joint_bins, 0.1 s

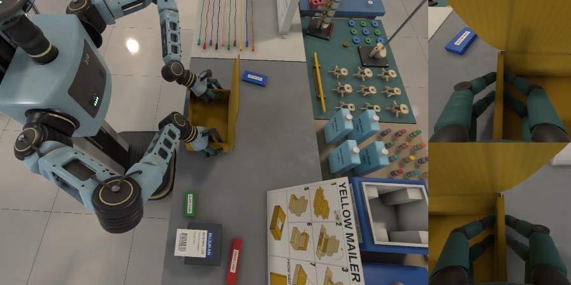R joints 103 37 -124 121 -138 66 15, 511 -128 38, 64 -3 -77, -6 -100 -1, 8, tips 19 -12 128, 19 12 129, -19 12 128, -19 -14 127. L joints 96 38 -120 123 -155 71 17, 518 111 43, 77 -1 -64, -2 -100 0, 4, tips 19 10 131, 19 -10 131, -19 -10 130, -19 10 130. Torso joints 581. Base. Camera 505 -448 825, -1 40 -92, 100 0 -1

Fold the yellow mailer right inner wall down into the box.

128 141 131 128 136 109 121 1 128 128 128 128 128 128 128 128 128 128 128 129 128 128 128 128 128 128 128 0 128 128 128 128 128 128 128 128 128 128 128 128 128 128 128 128
